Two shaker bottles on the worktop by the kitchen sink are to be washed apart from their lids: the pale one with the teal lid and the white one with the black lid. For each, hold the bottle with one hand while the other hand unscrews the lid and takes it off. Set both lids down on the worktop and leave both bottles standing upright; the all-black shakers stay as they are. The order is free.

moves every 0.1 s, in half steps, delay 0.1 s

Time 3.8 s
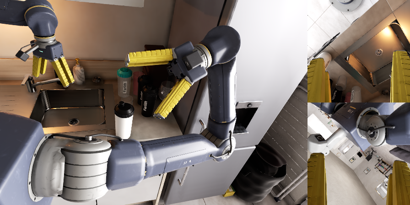C537 R502560340420536452560557444110e576619356 L416606411500600500406500534110e331550403

R493534530461530459500e542462409
R496534527461528459500e536452417
R497534526462526461500e528446423
R500536522462524461500e523442430
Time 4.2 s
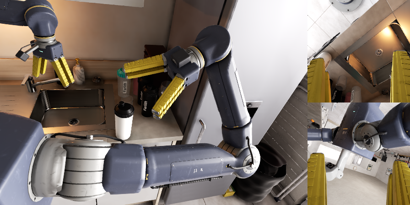C537 R500567346423546456557519420110e583610338 L416606411500600500406500534110e331550403

R501534520465522462500e518438437
R504532516465520462500e512432444
R505532513468520463500e508432453
R505530511468518464500
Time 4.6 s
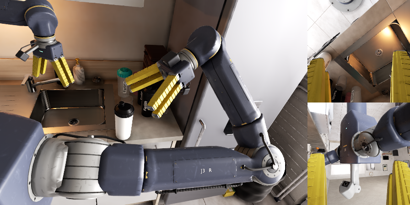C537 R501574350430554453544481412110e586596326 L416606411500600500406500534110e331550403

R506528508469516466500
R505526506472514467500
R506522504473514469500e494430476
R506520504476512470500e492440484
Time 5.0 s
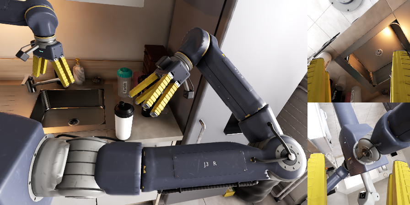C537 R502580351439559447527453416110e586582320 L416606411500600500406500534110e331550403

R506518504477510472500
R506516504478510475500
R506514499482508478500
R507512501483506480500
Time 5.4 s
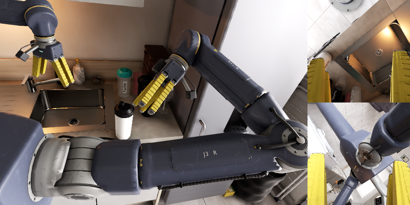C537 R504584351446561441510436424110e584571318 L416606411500600500406500534110e331550403

R504510500485506483500
R503508501487506484500
R504508500491504487500
R502504499493502490500
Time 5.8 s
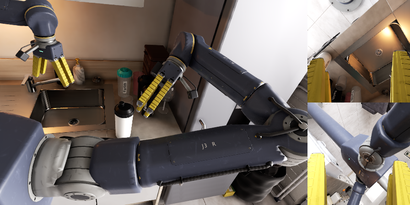C537 R505586351451561437499428431110e582564318 L417606411500600500406500534110e331550403

R502504499494502492500
hold
R500500500499500498500
R500500500
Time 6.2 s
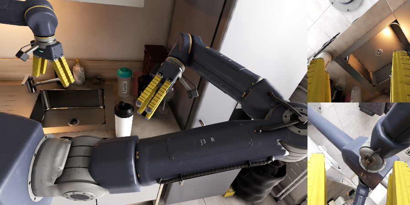C537 R505586351453561436496426433110e581561319 L416606411500600500406500534110e331550403

hold
hold
R505512509496506502495 L499500498493498499500
R510528520493514504500 L498502496482496500500
R519544533489524505500 L498504496472492498500
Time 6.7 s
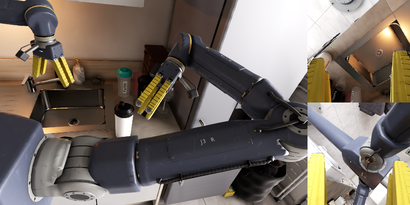C537 R506588353451559436494425435110e582566319 L416606411501600496406502533110e331552404

R522556543486530507500 L498506496468490498500
R521564550488530511500e511546490 L496506496465490498500
R522566556489530510500 L497506495465490498500
R519566564495530512500 L497504495464488496500
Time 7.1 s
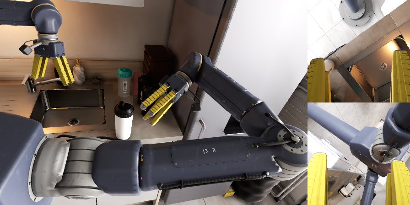C537 R510600362434549443487418444105e585577317 L416607410503596472404510525110e330559407

R517568574500530513500 L498504496464488496500
R506560582513524512500 L498508496464488496500
R494548586522514509500 L497506495464486496500
R483536585528504497500 L501506497464486496500
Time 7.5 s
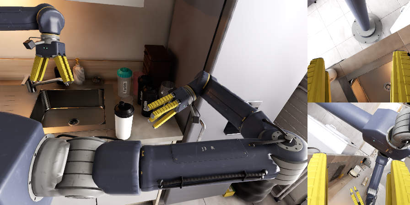C537 R513614378420543458485418444105e586589323 L415608409510585449402518512110e329568409

R473526579529498486500e487650585 L502508499467486497500
R466518569524498477500e474616594 L501508497466484495500
R462518562520500469500e467578598 L501506497466484495500
R464520557516502465500 L503508501468482494500
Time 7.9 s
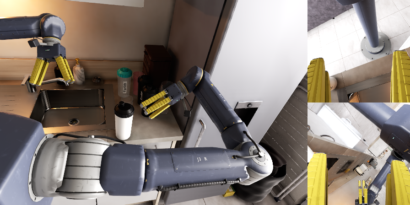C537 R507619394426559467477432431105e582615342 L415609408519569430403523495110e327579411

R469520549513504464500 L506508499470480493500
R469518545511504465500 L506510499469478491500
R471520544509504464500 L508512503469476491500
R473520540511506463500 L512512505471474492500
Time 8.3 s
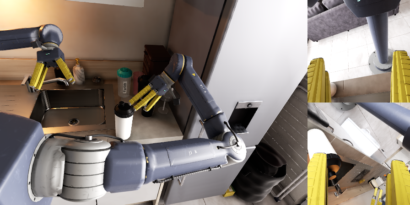C537 R500624405444579475459447426105e575617359 L417611408534550420406524475110e323593412

R472518537511506465500 L513514504474472493500
R472516537512508467500 L519516506477470494500
R472516539512508467500 L521520510479468495500
R473518536511508465500 L529526512482466496500
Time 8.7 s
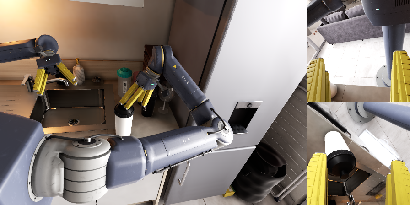C537 R494628414465592484443466425105e568614372 L420614410552533422415521452110e317607409

R473518536512510467500 L534532514485464497500e476550483
R474516533513510469500 L542538517485464497500e481550485
R475514531513510469500 L549546518487464496500
R480512526511508474500 L556554523487464497500
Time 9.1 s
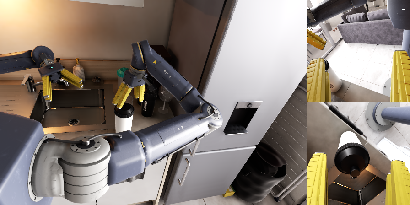C537 R488631421489599494432488427105e560608384 L428622413572523434430516430110e313618406

R485508519509506482500 L562558525488462499500
R494504510 L566562525490462498500
R497500504504500498500 L572568526491462500500
L577572528491462500500
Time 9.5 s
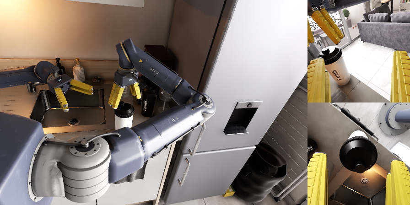C537 R486633425500600499429499430105e557605388 L442635418587517454452510413110e316631404

L579574527491462500500e531548495
L577574528492464502500
L574570527492466502500
L560558521495472503500
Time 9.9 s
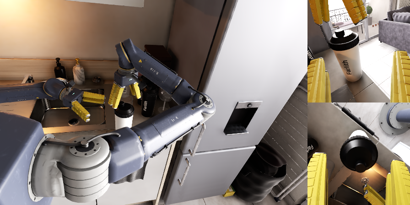C537 R486633425500600500429500430105e557605388 L458650424596515477476502403110e324641403

L541542515498480501500
L522524509500490500500
L508510503501496502500
L503500501501498502500
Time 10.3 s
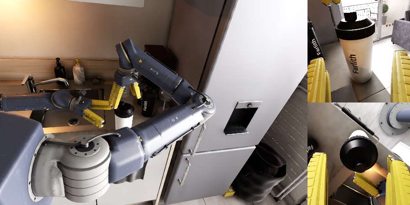C537 R486633425500600500429500430105e557605388 L466658427598515488488500401110e328644403

hold
hold
L511502499
R500502500 L528506497
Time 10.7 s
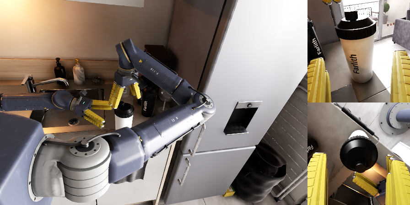C537 R486633425500600500429500430105e557605388 L466658427598516488488500401110e329643403

R501516502 L552508496
R499534503 L571510493
R498550501 L571512493
R498560501 L560510494
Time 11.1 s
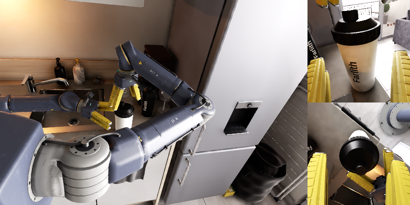C537 R485638425500600500429500430105e557609387 L478660426598516488488500401110e341645405

R500550500 L540508495
R500532500500500500460 L525504496500500500460
R500514500500500500460 L511502499500500500460
R498506501500500500460 L504500500500500500460
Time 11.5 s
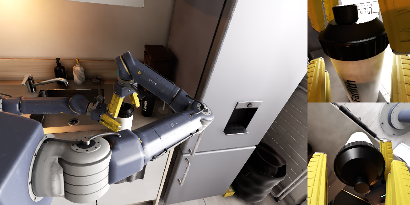C537 R485647425500600500429500430105e557614386 L486661425598516488488500401110e347646405

R500502500
R500500500500500500460 L502500499500500500460
R500500500500500500460 L500500500500500500460
R500500500500500500490 L500500500500500500490
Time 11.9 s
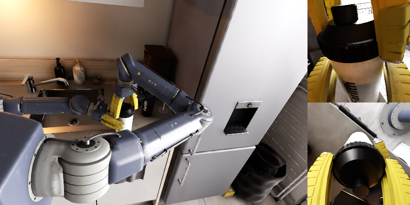C537 R485647425500600500429500430087e557615386 L487661425598516488488500401081e347646406

R500500500500500500490 L500500500500498500490
R502498499500502500490 L500500500500498500490
hold
hold
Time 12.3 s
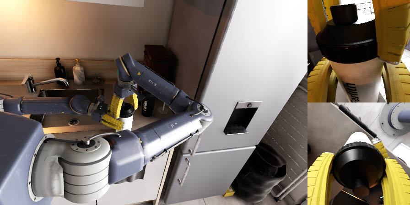C537 R485647425500600500429500429086e557615386 L487661425598516487487500401080e347646406

R500500500
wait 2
R500500500500494500500
R500500500500476500500
R500498500500450500500 L498500501
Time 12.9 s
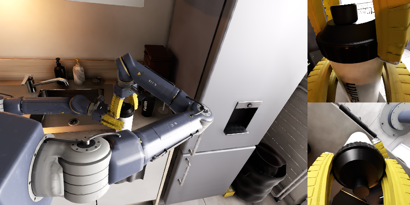C537 R485648425500600500433500426086e558614386 L487661425598516490490500400080e346645406

R499498498500414500500
R499498498500390500500
R501496497499382498500
R502496499499382498500
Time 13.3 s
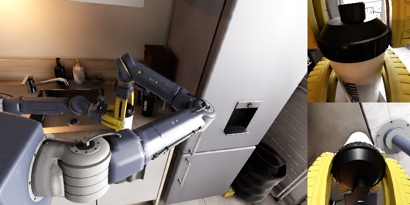C537 R485647425500600500498500400086e559608385 L487661425598516489489500401080e347646406

R502498499500386500500
R500496500500388500500
R500496500500388500500
R500496500500388500500
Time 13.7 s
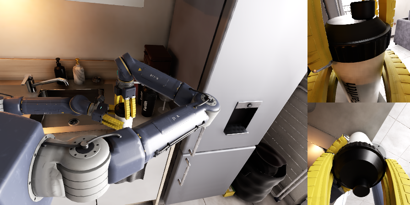C537 R485647425500600500573500432086e560601385 L487661425598515488488500401080e347646406

R500496500500388500500
R500496500500390500500
R500496500500390500500
R502494499500388500500
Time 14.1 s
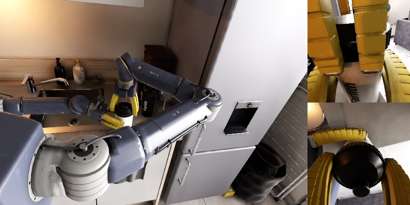C537 R485647425500600500600500507086e561596384 L487661425598515489488500401080e347646406

R500494500500388500500
R500494500500388500500
R500494500500388500500
R500494500498388501500
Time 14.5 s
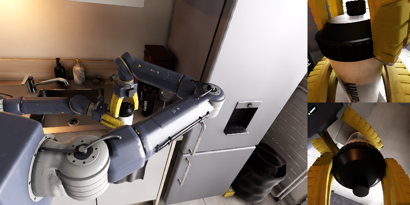C537 R485646425500600500562500579086e561590384 L487661425598515489488500401080e347645406

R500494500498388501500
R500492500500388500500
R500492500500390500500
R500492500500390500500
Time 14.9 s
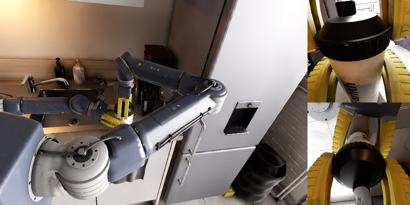C537 R485646425500600500483500599086e561586383 L487660425598515488488500401080e347645406

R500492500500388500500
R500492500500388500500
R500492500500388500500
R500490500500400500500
